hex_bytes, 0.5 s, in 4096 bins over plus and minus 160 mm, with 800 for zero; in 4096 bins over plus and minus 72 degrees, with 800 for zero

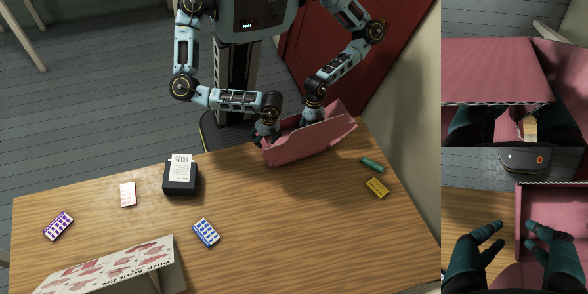R 173 1036 632, 1 100 0, 93 -1 36, 34, tips 19 -25 131, 19 24 131, -19 25 131, -19 -25 131. L 387 1116 718, 12 93 -34, 95 0 32, 0, tips 18 6 130, 19 -8 130, -19 -2 130, -19 12 131. Base. Camera 1140, 0 87 50, 100 0 0

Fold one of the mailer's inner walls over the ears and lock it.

800799921800800800B25800800800800800800800800800800800800800800800800800800FFF7FC82680E8007C28218007CE82180083F821800800800
